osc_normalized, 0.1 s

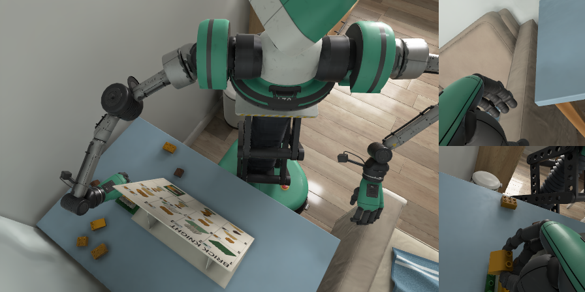R 304 -548 800, -22 -10 -97, -69 72 8, 7, tips 16 35 123, 27 74 128, 5 40 115, -10 43 56, -22 42 51. L 353 269 814, 16 -3 -99, -98 9 -17, 46, tips 15 -17 124, 21 -77 125, 4 -78 125, -12 -78 122, -27 -80 109. Base. Camera 630 -123 1782, -46 -7 -89, -7 100 -4

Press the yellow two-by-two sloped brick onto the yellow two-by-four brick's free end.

[-0.120, 0.017, -0.023, -0.003, -0.001, -0.094, 0.99, 0.001, 0.013, -0.006, 0.000, 0.000, 0.000, -0.001, -0.014, -0.006, 0.000, 0.000, 0.000, 0.000, 0.000, 0.000, 0.000, 0.000, 0.000, 0.000, 0.000, 0.000, 0.05, 0.000, 0.000, 0.000, 0.000, 0.000, 0.000, 0.000, 0.000, 0.000, 0.000, 0.000, 0.000, 0.000, 0.000, 0.000, 0.000, 0.000, 0.000]
